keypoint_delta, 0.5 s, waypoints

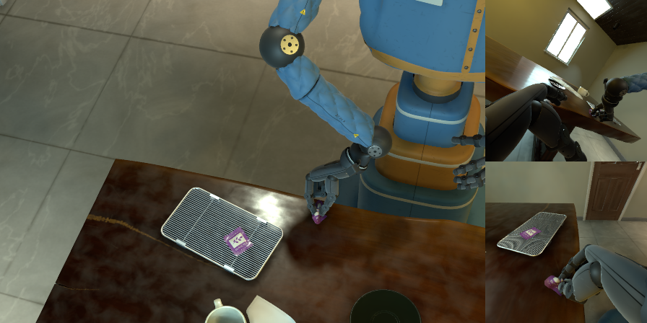R 49 1476 882, -16 83 -54, -84 18 52, 0, tips 17 38 123, 24 54 124, 6 45 63, -14 43 56. L 379 1438 982, -96 27 8, 13 19 97, 96, tips 17 13 122, 29 -106 123, 6 -107 125, -18 -107 121. Camera 2271, -7 82 57, 100 9 0

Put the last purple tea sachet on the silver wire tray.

R492462504494492489494492489t501504499i500496499m500500500r500500500 L500500500500500500500500500
